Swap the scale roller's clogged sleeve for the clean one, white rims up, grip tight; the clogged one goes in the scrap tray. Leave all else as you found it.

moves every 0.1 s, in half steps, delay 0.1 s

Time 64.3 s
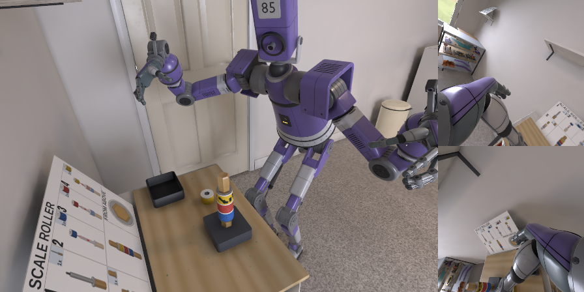C531 R443565456552535422416536460096t515488623i521606624m504606625r487607622e454601544 L589582359407537497496498600096t515512623i521394624m504394625r487393622e638631420

hold
R500494500e500492506 L500496500
R501482502e501474517 L500484500e506482504
R501466502e503454523 L501468502e511466506
R501454502e502440521 L501454502498500501500e513454505
R503444501498500501500e501438513 L502444499e513448499
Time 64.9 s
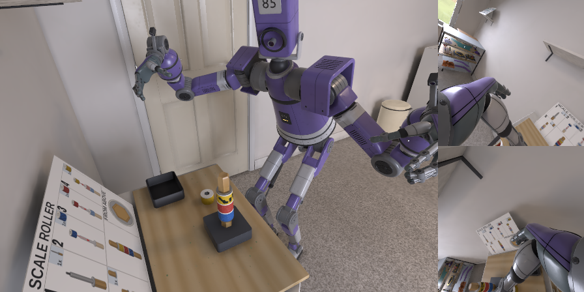C531 R443559456552535422416536460096t515488623i521606624m504606625r487607622e454596547 L589577359407537497496498600096t515512623i521394624m504394625r487393622e639628420

R500444500e502440510 L500444500e509446496
R500450500e503444507 L500450500e506452500
R500456500e506448508 L500456500e503456503
R500454500e505446507 L500456500e505454502
R500456500e505448507 L500456500e505456502
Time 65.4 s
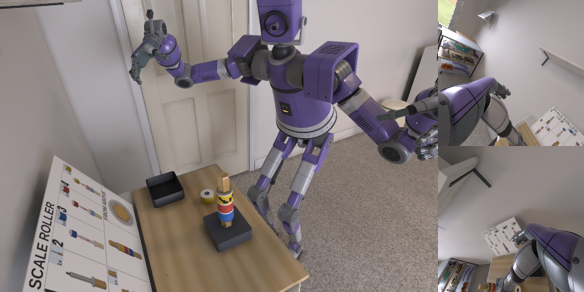C531 R443545456552535422416536460096t515488623i521606624m504606625r487607622e455580549 L589564359407536496496499600096t515512623i521394624m504394625r487393622e641614420

R501458502e506450508 L500458500e503456503
R500462500e508450508 L500460500e502458506
R497468499e509452511 L500466500e502460510
R497482497502500499500e510460513 L499480498502500499500e501468513
R497500497 L499496498e502486510
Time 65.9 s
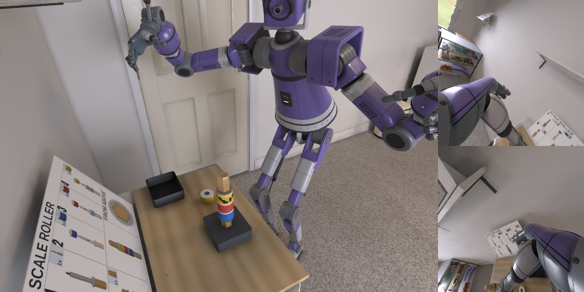C531 R443535456552535422416536460096t515488623i521606624m504606625r487607622e457567552 L589553359407536496496499600096t515512623i521394624m504394625r487393622e642603421

hold
hold
hold
L500498500
hold
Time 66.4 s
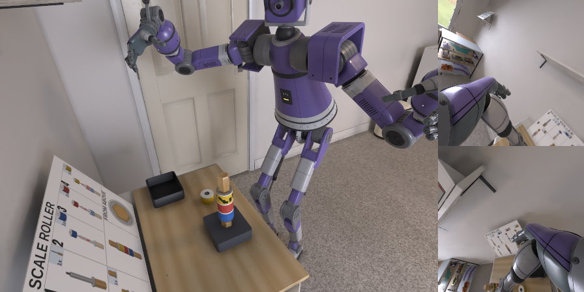C531 R442536456552535422416536460096t515488623i521606624m504606625r487607622e458565553 L589554359407537497496498600096t515512623i521394624m504394625r487393622e643601422

Li499500500m500510500r500504501
Li497500500m500534493r500524499
Li495500500m501555471r501558481
Li495500500m502550457r502560455
Lm502528461r503539449
Lm501508479
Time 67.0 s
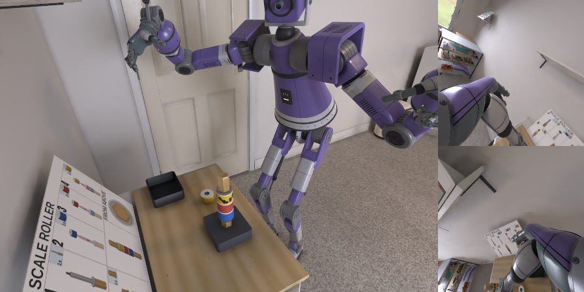C531 R442536456552535422416536460096t515488623i521606624m504606625r487607622e458565553 L589554359407537497496498600073t515512623i516395624m505453591r489456592e643601422

Lm501503492
Lm500500494r500500494
Lm500500496
hold
Rr500499500
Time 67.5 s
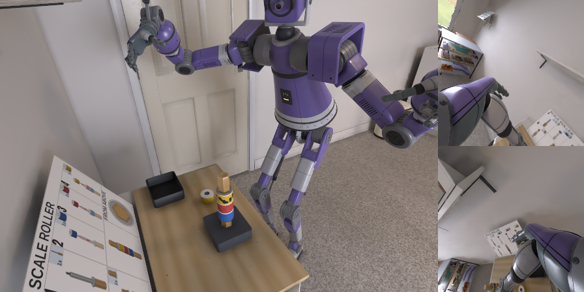C531 R442536456552535422416536460096t515488623i521606624m504606625r487607622e458565553 L589554359407537497496498600072t515512623i515395624m506456575r490460566e643601422

Ri501500500m501500500r500480501
Ri502500500m502500500r501448487
Rr502437457
Ri502500500r502457447
Rr502485460
Rr501498486
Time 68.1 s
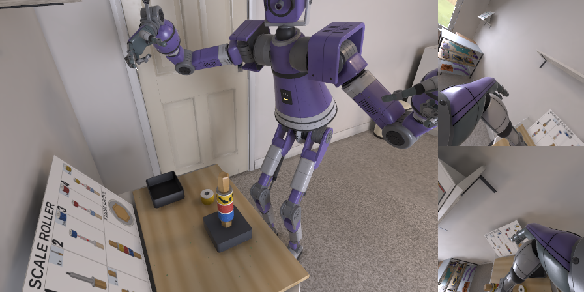C531 R442536456552535422416536460096t515488623i523605624m506606625r489541584e458565553 L589554359407537497496498600072t515512623i515395624m506456575r490460566e643601422

Rr500500494
hold
hold
hold
R506510493502498506500t500505501i500492501m500494500 L479504502497504493500t500495502i500511502
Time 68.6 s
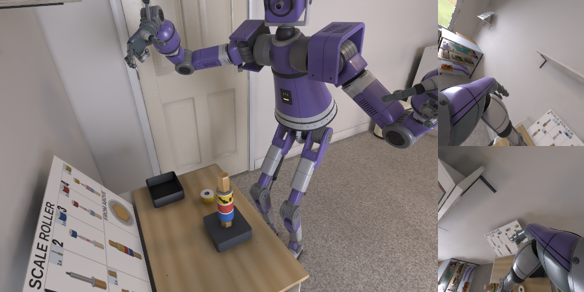C531 R442536456552535422416536460096t515488623i524605624m506606625r490540566e458565553 L589554359407537497496498600072t515512623i515395624m506456575r490460566e643601422

R512524486506498508500t500511501i500486501m500489500 L457508505494510485500t500489502i500517502
R518538475508496514500t500511501i500486501m500488500 L430512508490516476500t500489501i500516501
R522546469510494518500t500513500i500489500m500488500 L411516511487520469500t500488500i500511500
R528556462512492523500t500507500i500496500m500490500 L394518512486522462500t500490500i500511500
R532566458514490527500t500506500i500497500m500495500 L380520514484526457500t500489500i500510500
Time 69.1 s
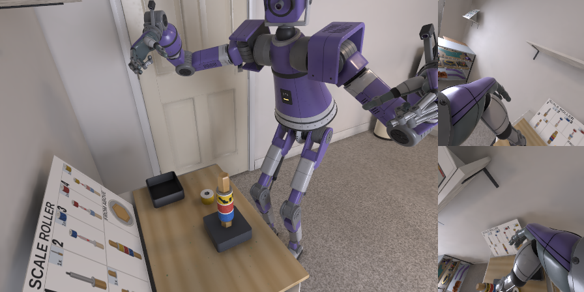C531 R446543452550544426414530460076t515500624i524590626m506593625r490540566e458567551 L576556360414551503506505600050t515500625i515413625m506456575r490460566e644596418

R535572455514490529500i500500499m501500500 L374522516482528458500t500488500i500504500
R535570455516490528500t500508500i500497500m500498500r500500499 L379522516483528459500t500490500i500503500
R533562460515492524500t500502500i500499500m500498500r501500500 L391520515484524463500t500492500i501511499m500500499r500500499
R528554464511492521500t500506500i500497500m500496500 L408516513487520469500t500501500i500502500r500499500
R527554467511492521500t500498500i500501500m500499500 L413514511488518471500t500501500i500501500
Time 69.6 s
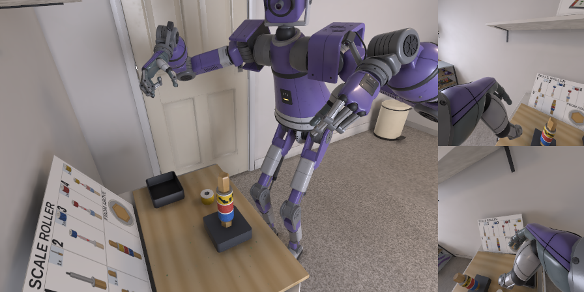C531 R454562441543565437412515455062t515509624i524586625m506587625r490540566e457571544 L546563365441580511533512594029t515484625i515424626m506456574r490460566e645567401

R526554465512492523500i500501500 L413516509487518469500t500500499i499495500r500500501e441304473
R528556464512492523500r499500500 L403518513487520469500t500498500m500500501e402338474
R531560461512492523500 L388522517487524464500e364366475
R532566458513492525500 L375524518484526461500
R531562461513492525500 L378528519484526461500
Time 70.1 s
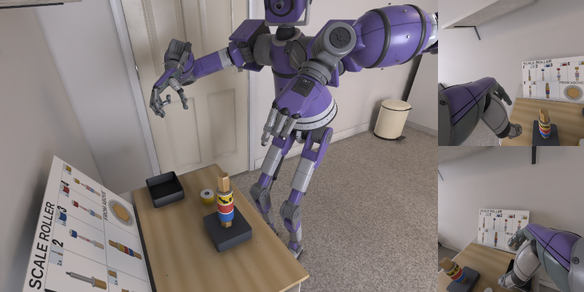C531 R461577432533579448414502449063t515508624i524586625m506586625r490540566e458575535 L523569368470595509553509584029t515484624i515423625m506456574r490460566e626522394

R528554464512494523500 L389532519485524465500
R526546469510494519500 L414542517489520474500e380496494
R521540474509494516500 L444552511493512483500e426538479
R519534479507496512500 L472552505497506493500e464548476
R515526483504498509500 L487544501e485542480
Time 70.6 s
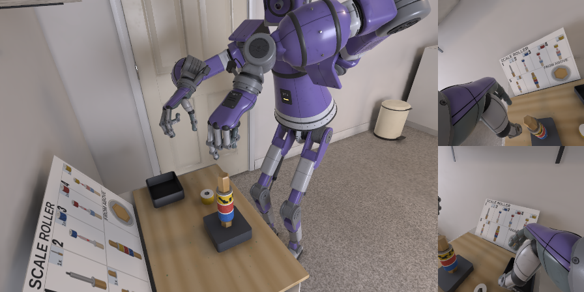C531 R468591423519589458418491444064t515508624i524586625m506586625r490540566e460579525 L499579372499600501569500572029t515484625i515423625m506456575r490460566e591513392

R507514491502498506500 L496526500498502501500e498530486
hold
hold
hold
hold
R502500499
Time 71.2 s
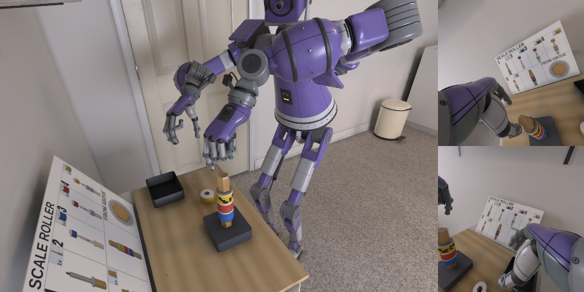C531 R469595421516591461419489442064t515508624i524586625m506586625r490540566e460581522 L498586372500600500570500571029t515484625i515423625m506456575r490460566e589519389

L502500499500498500500 B500501498
R505500496500498500500 L508500499 B500501496
R508500492500496500500 L514500496500498500500 B501502493
R509500492500496500500 L516500496500496500500 B501503490
R511500489500496500500 L519500494500494500500 B501504487
R512500486500494500500 L525502492500494500500 B501505485
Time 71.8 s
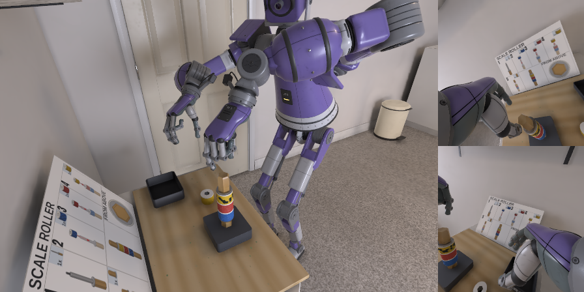C531 R469595421516591461419489442064t515508624i524586625m506586625r490540566e461581522 L498586372500600500570500571029t515484625i515423625m506456575r490460566e589519388

R515500485500492500500 L527500493500494500500 B502506483
R517500484500492500500 L529500492500492500500 B502506481
R518500481500492500500 L530500489500492500500 B502507479
R518500481500492500500 L535500490500492500500 B502507477
R522500480500490500500 L537500491500490500500 B502507476
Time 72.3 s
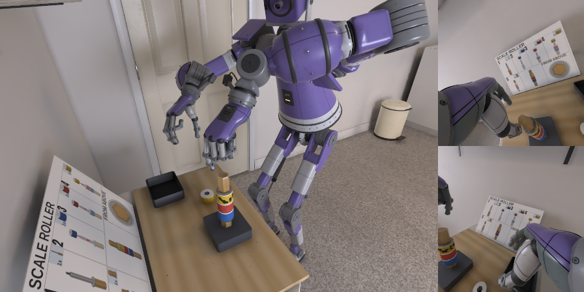C531 R469595421516591461419489442064t515508624i524586625m506586625r490540566e464581523 L498586372500600500570500571029t515484625i515423625m506456575r490460566e589519383

R522500480500490500500 L537500489500490500500 B502507476
R518500481500492500500 L535502490501492497500 B502508477
R520500481500492500500 L535500490500492500500 B502508477
R520500481500492500500 L537500489500490500500 B502508477
R520500481500490500500 L535500490500490500500 B502507477
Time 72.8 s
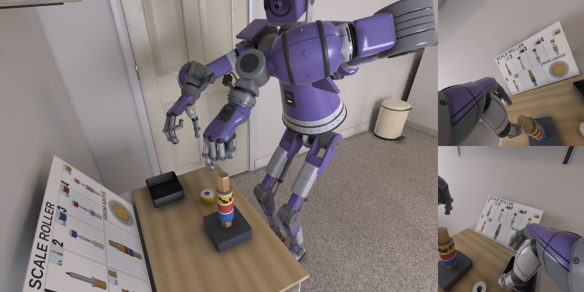C531 R469595421516591461419489443064t515508624i524586625m506586625r490540566e468581524 L498586372499600500571501571029t515484625i515423625m506456575r490460566e588520378

R516500482500492500500 L531500491500492500500 B502506479
R515500485500492500500 L529500492499494498500 B502506481
R513500486500494500500 L526500494499494498500 B502506483
R514500487500494500500 L524500494502494499500 B501505485
R511500489 L517500495502494499500 B501504487
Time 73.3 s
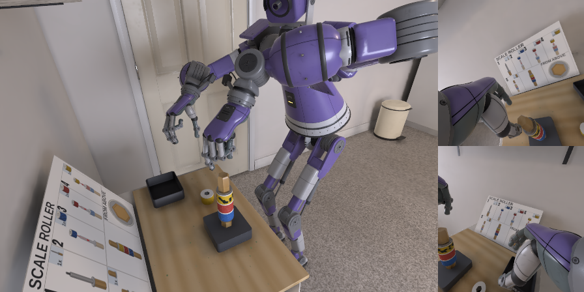C531 R469595421515591461419489443064t515508624i524586625m506586625r490540566e471580525 L497586372500600500571500571029t515484625i515423625m506456575r490460566e587522373

R508500492498496501500 L514498496500496500500 B501503490
R505500496 L510500498 B501502493
R503500497500498500500 L506502498500498500500 B500501496
hold
hold
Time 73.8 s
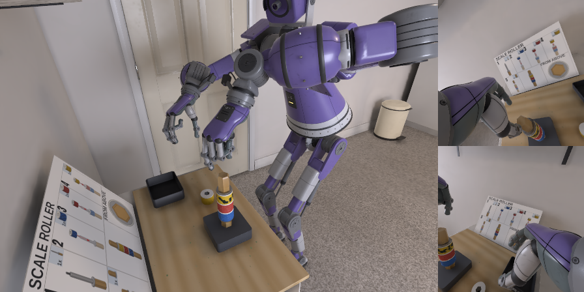C531 R469595421515591461419489443064t515508624i524586625m506586625r490540566e473580526 L497586372500600500571500571029t515484625i515423625m506456575r490460566e587523370

hold
L500500500
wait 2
L502512499500492500500t500498500i500501500
L504526498500484500500t500499500
L504542498500478500500
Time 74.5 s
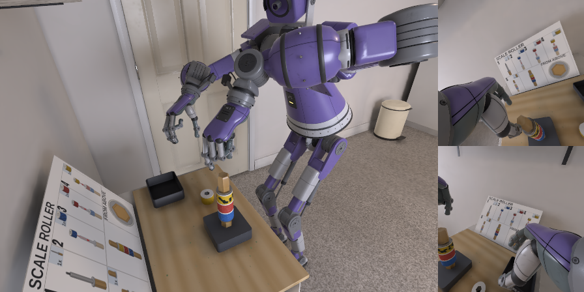C531 R469595422515591461419489443064t515508624i524586625m506586625r490540566e473580526 L497586372500600500569500572029t515483625i515423625m506456575r490460566e586523371

L504548498500476500500
L503548501500484500500
L503542501t499497500i500503500
L502534499500498500500t499491500i500508500
L500524500t500488500i500512500
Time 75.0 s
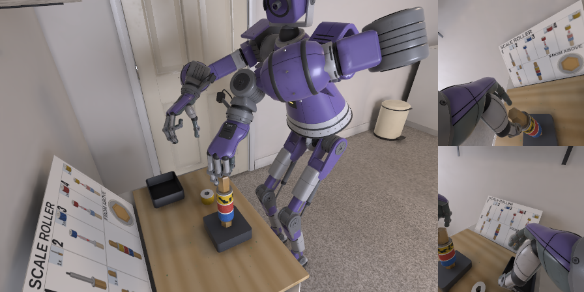C531 R469595422515591461419489443064t515508624i524586625m506586625r490540566e473580526 L498598372500600500557500582027t515482625i515424625m506456575r490460566e581525370

Lt500488500i500512500
L500504500t501496499i501504499m500500499r500500499
Lt501487496i502512497m500500497r500500497
Lt502477491i503521492
Lt503472489i504526490m500500497r500500497
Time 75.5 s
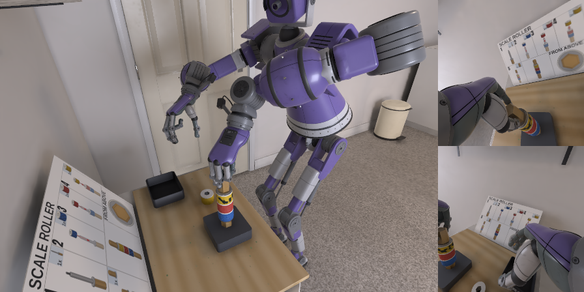C531 R469595422515591461419489443064t515508624i524586625m506586625r490540566e473580526 L498601372500600500557500582012t515472625i516434625m506456574r490460565e580526370

L500498500500496500500m500500497r500500497
L500498500500490500500i505527490m500500497
L500498500500476500500m500500497r500500497
L498498501500462500500t502474490i502527489m500500497r500500497
L498500501500446500500
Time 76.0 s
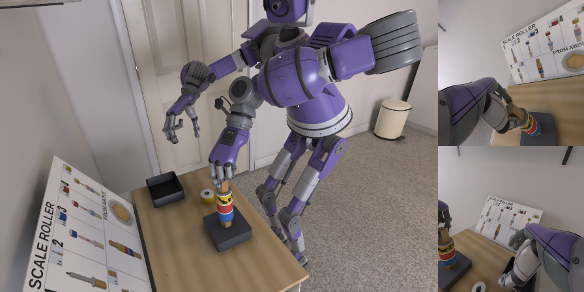C531 R469595422515591461419489443064t515508624i524586625m506586625r490540566e473580526 L498601372500600500550500587010t516470624i521434626m506456569r490460561e578525371

L498500501499430498500t505474490m500500497r500499497
L500498500499416498500
L500498500500406500500t508473490i505526490m500500497e420502527
L500498500500400500500t506473490r500499499e430524519
L500500500499404498500e437534516
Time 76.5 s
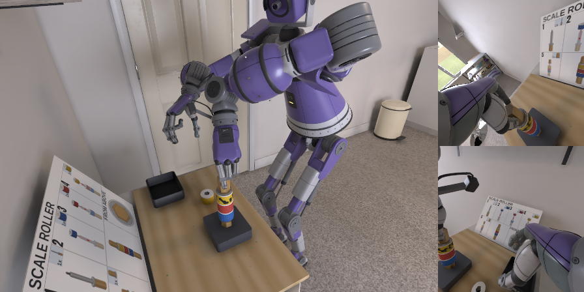C531 R469595422515591461419489443064t515508624i524586625m506586625r490540566e473580526 L498601372500600500485500599010t514471624i516434625m506456565r490459557e560522376

L499500498499422498500t506473490i500526489m500499499r500499499
L499500498500442500500
L500500500500468500500t509473490i498526489r500499499
hold
Lt510473490
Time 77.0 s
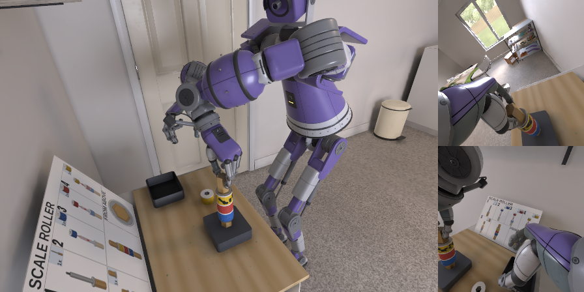C531 R469595422515591461419489443064t515508624i524586625m506586625r490540566e473580526 L498601372500600500430500572010t512471624i519435625m506455563r490457556e549528380

Li505525491
Lt504479493i503519494
L499498498500508500500t499493498i500507498
L499498498500518500500t497501500i497500500
L500498500500536500500t498502500i500499500
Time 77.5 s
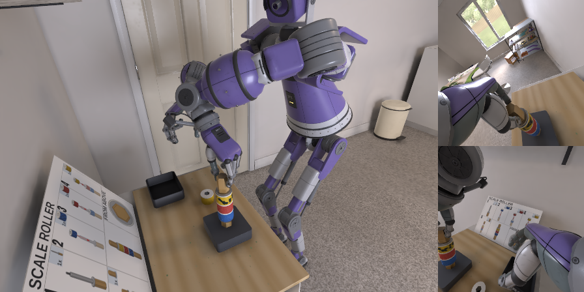C531 R469595422515591461419489443064t515508624i524586625m506586625r490540566e473580526 L498601372500600500432500573012t518471624i515434625m506455563r490457555e549527379

L500498500500556500500t498502500i500499500
L500500500500582500500t499502500i500498500e555490477
L500500500500602500500t499506500i500495500m500500502r500501502
L502500499500610500500t498508500i500492500m500501505r500501505
L502500499501612502500t498508500i500494500m500500506r500501505
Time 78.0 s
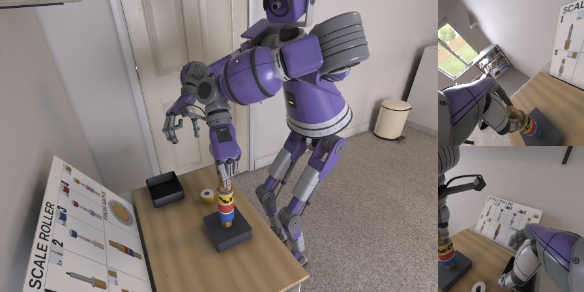C531 R469595422515591461419489443064t515508624i524586625m506586625r490540566e473580526 L498601372501600500485500599018t517476625i515431625m506455563r490457556e560525375

L501500502503612501500t499503500i500497500m500500506r500501505e610526469
L501500502500612500500m500500506r500501505
L500500500501608502500t500498500m500501505r500501505
L502500499501602502500
L501500497503590501500
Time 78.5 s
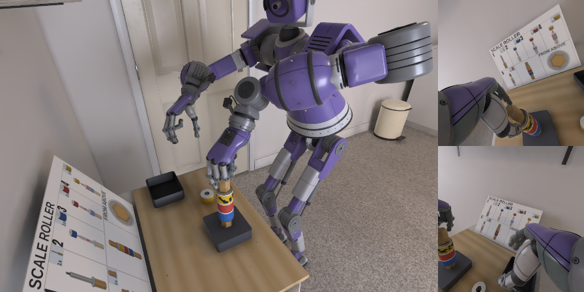C531 R469595422515591461419489443064t515508624i524586625m506586625r490540566e473580526 L498601372501600500576500565027t515482624i515425625m506456573r490459564e586531368

L499498498501582502500
L499500498501574502500
L499500498500574500500
L498500496500574500500e491520495
L499498498500574500500e482530493
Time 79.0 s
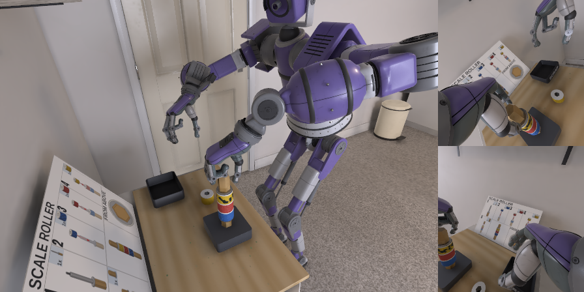C531 R469595422515591461419489443064t515508624i524586625m506586625r490540566e473580526 L498601372501600499600499497026t515481625i515425625m506457574r490459566e594534368

L501502497502582499500t500495500i500506500
L500502500502594499500t500489500i500511500
L497498503501588502500t500497500i501503500
L497498503501552502500t500492498i501508498m500500499r500500499
L498500501501516502500t501486496i502514496m500500497r500500497
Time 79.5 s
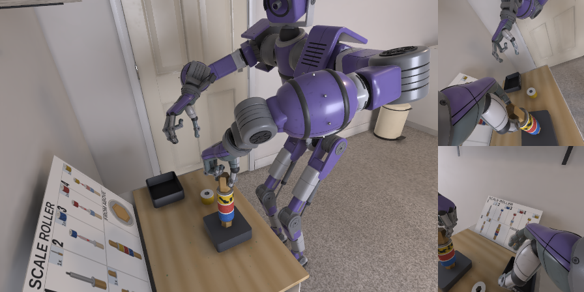C531 R469595422515591461419489443064t515508624i524586625m506586625r490540566e473580526 L498601372500600500571499429015t515474625i515432626m506457574r490459566e583539367

L502500499t501481495i502518495
L500500500500500500500t501484496m500500497r500500497
L500500500m500500497r500500497
Lm500500497
Lm500500497r500500497
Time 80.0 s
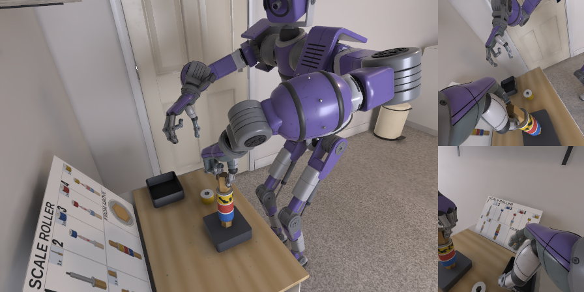C531 R469595422515591461419489443064t515508624i524586625m506586625r490540566e473580526 L498601372500600500565500424011t515472624i515434625m507456570r490459562e581540367

L500500500500492500500
L500500500499458498500m500500497r500499497e536504498
L502500499499424498500
L504500498500416500500
L502500499501420502500t503484496m500499498r500499498
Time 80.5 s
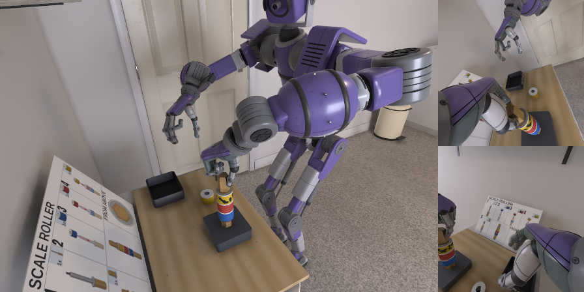C531 R469595422515591461419489443064t515508624i524586625m506586625r490540566e473581526 L498601372501600500584499446011t514472624i516435625m507456566r490458557e588540366

L498500501500424500500
L499500503500424500500
L501500502500424500500
L500502500500422500500
L499500498500410500500e470492500
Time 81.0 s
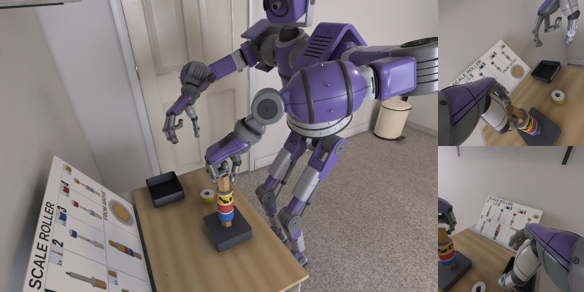C531 R469595422515591461419489443064t515508624i524586625m506586625r490540566e473580526 L498601372501600500599499512012t514472624i516435625m507455564r490457556e594536367

L497500499498402501500
L497500499498396501500t505484495m500499499r500499500
L497500499498388501500
L499500498499386498500
L499500498499384498500e388480528
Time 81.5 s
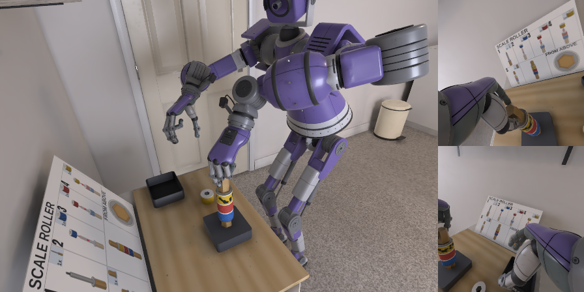C531 R469595422515591461419489443064t515508624i524586625m506586625r490540566e473580526 L498601372500600500553500585012t514472624i516435625m507455563r490457556e580530369

L498500501499384498500
L498500501499384498500
L498500501499388498500
L498500501499400498500t503485496i501512497
L498500501501440497500t502494499i501505499
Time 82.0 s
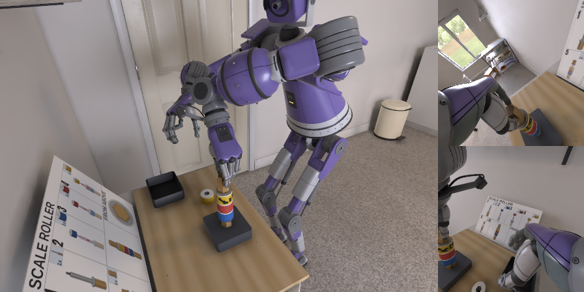C531 R469595422515591461419489443064t515508624i524586625m506586625r490540566e473580526 L498600372499600500463500593013t514472624i516435625m507454563r490457556e555527377

L498500501502486499500t500501500i501500500e490510502
L499502503502524499500t501502500i501499500
L501502502500550500500t501502500i500499500
L500500500500576500500t500502500i499498500
L500500500500600500500t500504500i500496500m500500501
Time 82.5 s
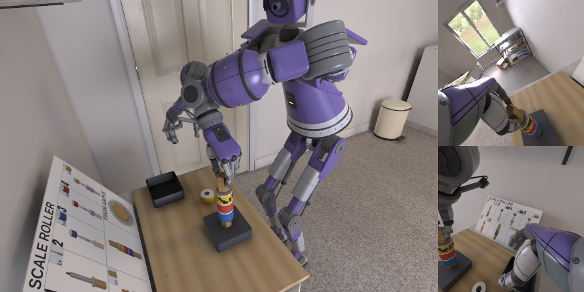C531 R469595422515591461419489443064t515508624i524586625m506586625r490540566e473581526 L498601372500600500448500585016t514475624i516433625m507454563r490457556e553528377

L500500500502610499500t500507500i500493500m500501505r500502504e586500468
L503500501502616499500t500507500i500494500m500501506r500501505
L502500499500614500500t501504500m500500506r500501505
L500500500501614502500t501500500m500500506r500501506
L500500500501610502500m500501505
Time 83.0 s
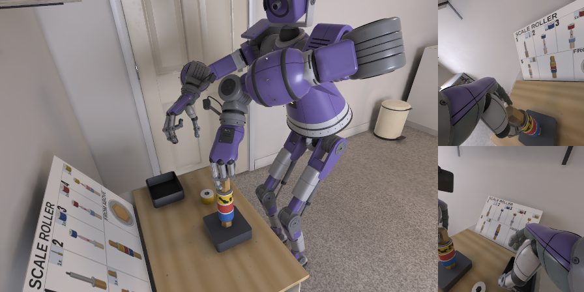C531 R469595422515591461419489443064t515508624i524586625m506586625r490540566e473580526 L498601372501600500531500595026t514482624i515426625m507456568r490458559e575528370

L502500499501602502500t500499500r500501504
L502500499503594501500r500501502
L499500498503586501500m499500501
L499500498501576502500
L498500496501574502500
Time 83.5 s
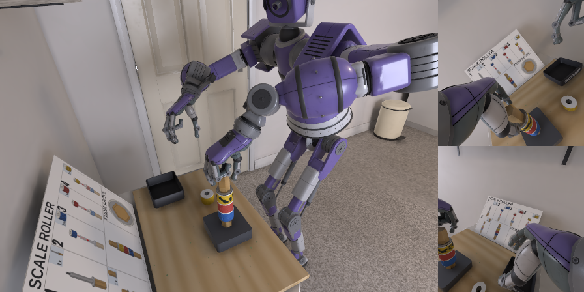C531 R469595422515591461419489443064t515508624i524586625m506586625r490540566e473580526 L498601373501600500597499525026t515481624i515425625m507456574r490460566e593535367

L500500496502572499500
L499498498500574500500
L499500498500580500500t500496500i500504500
L498500501500594500500t500490500i500510500e446520495
L498500501503592501500t500489500i500512500
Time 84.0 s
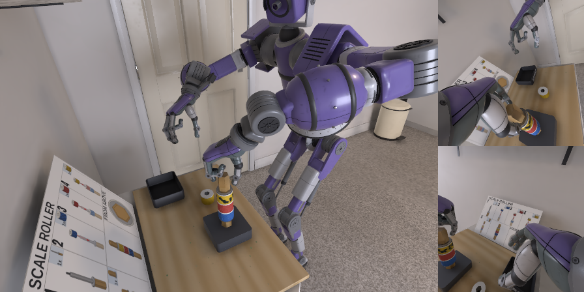C531 R469595422515591461419489443064t515508624i524586625m506586625r490540566e473580526 L498601372501600499591499458025t515481624i515426625m506456574r490460566e590537367

L499500503503558501500t500497500i500503500
Lt501493498i501507498m500500498r500500498
Lt501487496i502513495m501500497r500500497
L500500500t501484495i502515495
L500500500500500500500t501484496i502515496m500500497r500500497
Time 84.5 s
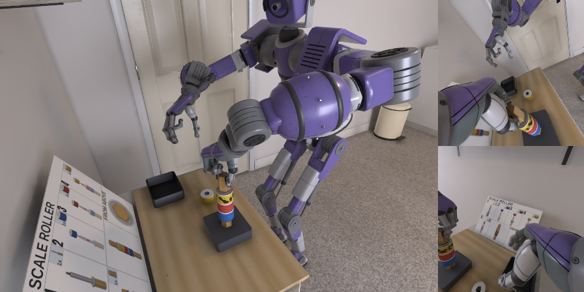C531 R469595422515591461419489443064t515508624i524586625m506586625r490540566e473581525 L498601372500600500565500424012t516472624i516434625m506456572r490460564e581540367

L500498500500488500500t501485496m500500497r500500497
L502500499500454500500m500500497
L502500499497424499500m500500497r500500497
L502500499498414501500
L500500500500420500500t503485496m500500497r500499497
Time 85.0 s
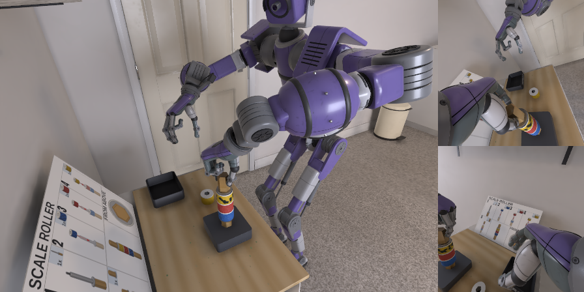C531 R469595422515591461419489443064t515508624i524586625m506586625r490540566e473581526 L498601372501600499585499447011t514472624i516434625m507456568r490460560e588538367

L500500500500424500500
L501500502500424500500m500500497
L501500502501424502500r500499499
L499500503500424500500e491496499
L498500501500414500500t504485496m500499499r500499499e476514495
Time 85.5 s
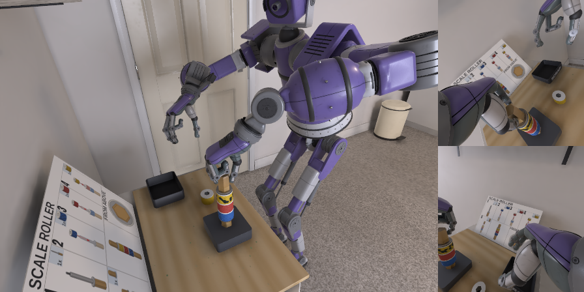C531 R469595422515591461419489443064t515508624i524586625m506586625r490540566e473581526 L498601372500600500599500514011t514472624i516434625m506456564r490459557e594533368

L499500498500404500500
L499500498500394500500e424484504
L497500499497388499500
L498500501497384499500
L498500501499384498500
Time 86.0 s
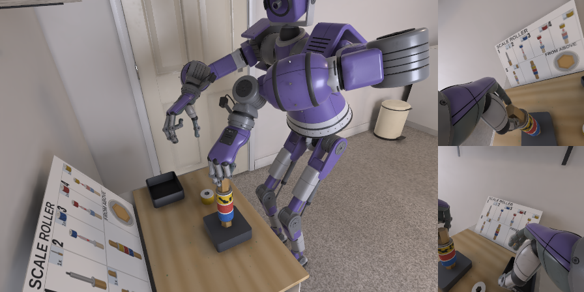C531 R469594422515591461419489443064t515508624i524586625m506586625r490540566e473580526 L498600372500600501553500585012t515472624i516435625m506455563r490458556e580531368

L498500501499384498500
L497500499499384498500e401506533
L498500501499388498500t505484496r500499500
L499500503501400497500t505486496i501512496e431508531
L499500503501438497500t502494499i500505499
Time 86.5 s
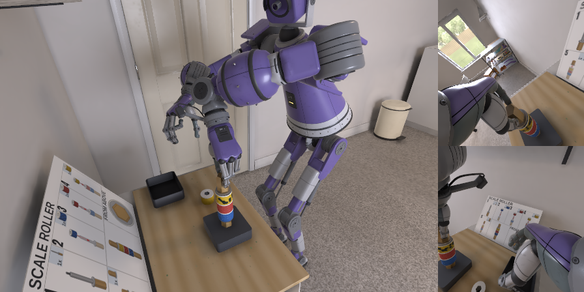C531 R469595422515591461419489443064t515508624i524586625m506586625r490540566e473581526 L498600372499600499455500589012t514472624i516435625m506455563r490457556e555529376

L498502501501486497500t499500500i501500500r500501500
L501502502502526499500t499502500i500499500
L503500501502550499500t500502500i501499500
L502500499500576500500t500502500i500498500
L500500500500598500500t500504500i500496500m500500501
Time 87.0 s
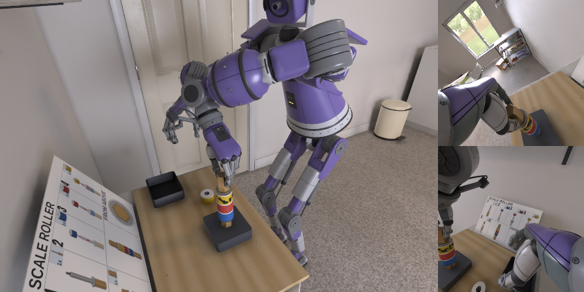C531 R469595422515591461419489443064t515508624i524586625m506586625r490540566e473580526 L498600372500600500448500586016t514474624i516433625m506455563r490458556e553528377

L501500502500610500500t500507500i499493500m500501505r500501505e588500467
L503500501502614499500t500507500i499495500m500500506r500502506
L502500499502616499500t501504500i499497500m500500506r500502506
L500500500500614500500t501501500m500500506r500501505
L500500500501610502500m500501505r500500504
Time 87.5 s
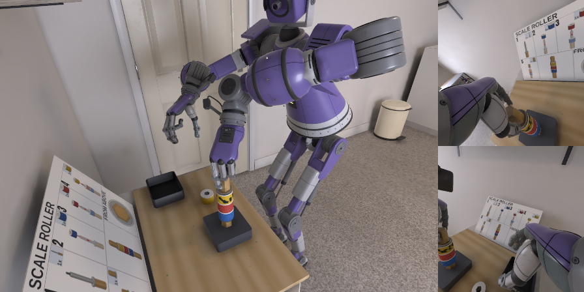C531 R469595422515591461419489443064t515508624i524586625m506586625r490540566e473580526 L498600372501600500541500591026t514482624i515426625m506456569r490460562e575528370

L500500500501602502500t500499500
L500500500503596501500
L499500498503586501500r500500501
L500500496503576501500
L498500496501572502500
